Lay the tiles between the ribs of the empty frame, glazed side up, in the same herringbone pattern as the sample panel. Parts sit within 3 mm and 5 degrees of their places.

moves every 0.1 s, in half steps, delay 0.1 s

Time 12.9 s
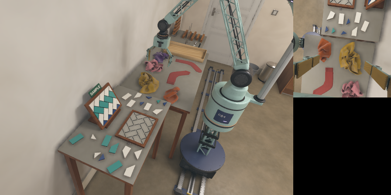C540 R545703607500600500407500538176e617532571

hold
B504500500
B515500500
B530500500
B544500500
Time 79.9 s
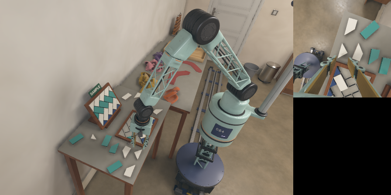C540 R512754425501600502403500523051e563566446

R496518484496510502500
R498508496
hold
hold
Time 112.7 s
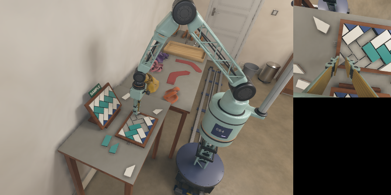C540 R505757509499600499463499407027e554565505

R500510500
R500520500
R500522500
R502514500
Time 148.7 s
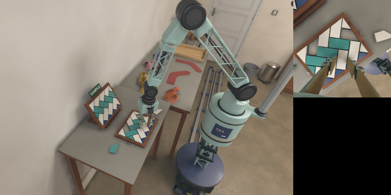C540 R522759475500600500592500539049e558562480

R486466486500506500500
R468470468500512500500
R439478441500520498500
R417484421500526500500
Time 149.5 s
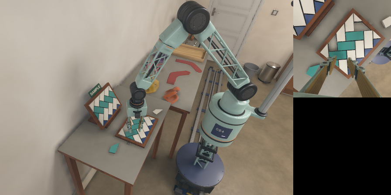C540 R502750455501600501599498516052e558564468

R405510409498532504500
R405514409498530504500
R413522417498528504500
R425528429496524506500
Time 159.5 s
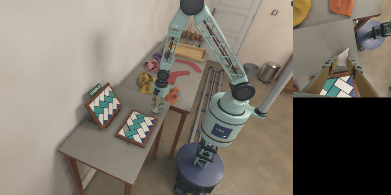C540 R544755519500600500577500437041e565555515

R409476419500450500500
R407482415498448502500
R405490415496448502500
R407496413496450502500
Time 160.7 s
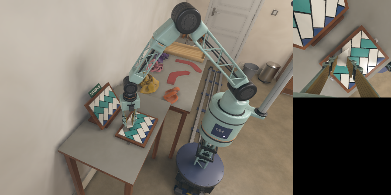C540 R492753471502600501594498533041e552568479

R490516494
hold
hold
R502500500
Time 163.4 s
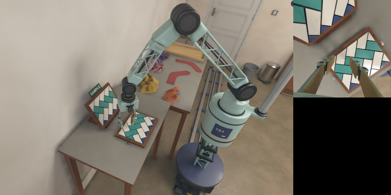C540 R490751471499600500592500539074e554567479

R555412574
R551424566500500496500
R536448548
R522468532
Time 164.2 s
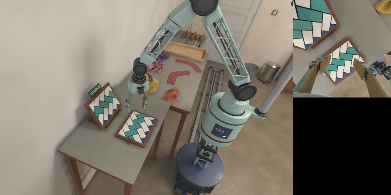C540 R504730489499600499592501539100e571548492

hold
hold
hold
hold
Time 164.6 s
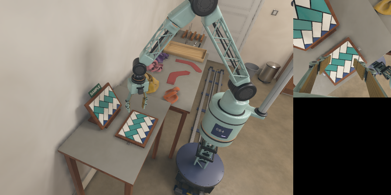C540 R503730489500600500592500539100e571548492

hold
hold
hold
hold
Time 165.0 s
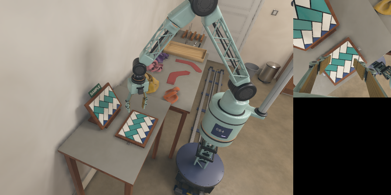C540 R503730489500600500592500539100e571548492

hold
hold
hold
hold
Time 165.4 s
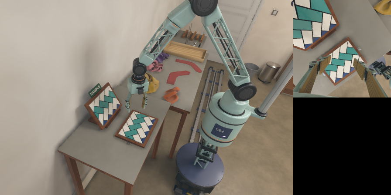C540 R503730489500600500592500539100e571548492

done
